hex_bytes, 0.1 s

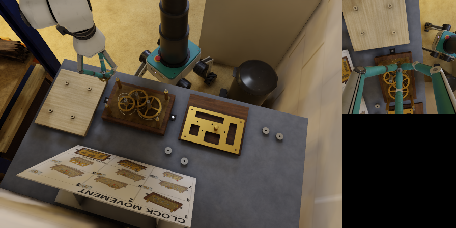R -215 725 437, 0 100 1, 81 0 59, 8, tips 0 -10 199, 10 5 199, -8 5 199. Base. Camera 872, 0 93 38, 100 0 0

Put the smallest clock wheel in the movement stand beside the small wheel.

79583788D800800800FFF800800800800800800800800800800800800
